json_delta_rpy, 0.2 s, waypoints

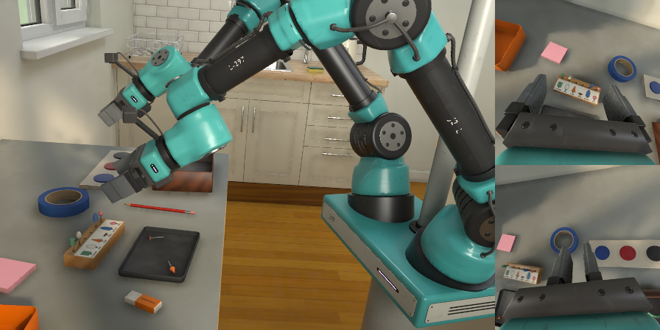R 744 -251 207, 76 -10 -64, -13 -99 0, 21. L 724 29 162, 83 -16 -53, -19 -98 0, 94. Camera 714 824 509, -27 -89 -37, -96 26 7

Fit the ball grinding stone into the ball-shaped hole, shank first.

{"right": {"rotation": {"roll": -0.1, "pitch": 0.0, "yaw": 0.0}, "grip": 0.60}, "left": {"position": {"x": 0.0, "y": -0.1, "z": -0.1}}}
